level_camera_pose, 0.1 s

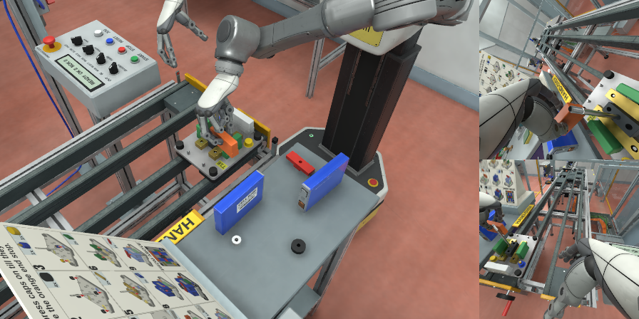R -146 642 926, 49 85 -19, -74 29 -60, 104, tips 9 -10 133, 25 112 135, 7 113 135, -11 113 131. L -42 671 619, 27 91 -30, 75 -1 66, 16, tips 16 -33 134, 25 -65 135, 7 -65 135, -11 -47 60. Base. Camera 815, 0 78 63, 100 0 0
R464660481549585481426529440104t500500500i500500500m500500500r500500500 L490668405527591470575499566016t500500500i500500500m500500500r500500500 B500500500

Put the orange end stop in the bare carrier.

L479673407528591471572500570002t502477493i498513495m499510496
